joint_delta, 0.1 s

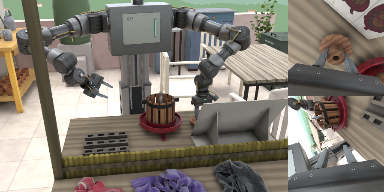R joints 80 62 -101 114 -50 38 -62, 353 -234 253, -39 72 -58, 27 -51 -82, 47. L joints 81 36 -124 113 -55 -21 -2, 396 268 69, 0 0 -100, 27 -96 0, 49. Torso joints 868. Base. Camera 1662 -349 802, -89 21 -41, 23 97 -2

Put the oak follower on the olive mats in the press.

R502499500501496499500500 L500500500500500498501490 B500500500
